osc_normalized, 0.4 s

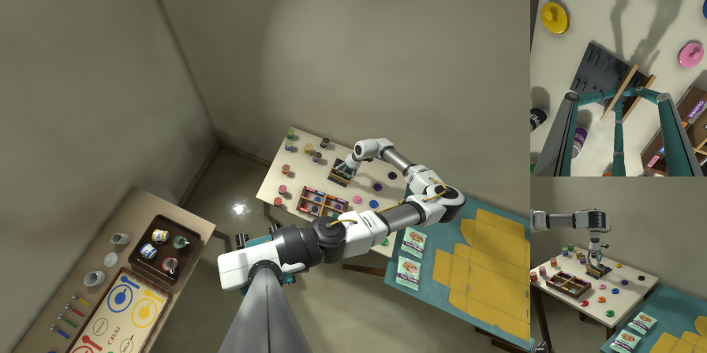R 348 -576 53, 0 0 -100, -73 68 0, 16, tips 0 -13 200, 14 8 200, -12 7 200. Base. Camera 32 -27 1142, 35 -8 -93, -25 -97 -1

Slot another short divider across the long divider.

[0.002, 0.001, -0.024, 0.000, 0.000, 0.000, 0.93, 0.000, -0.003, -0.004, -0.034, -0.020, -0.005, -0.005, 0.001, -0.005, 0.000, 0.000, 0.000]
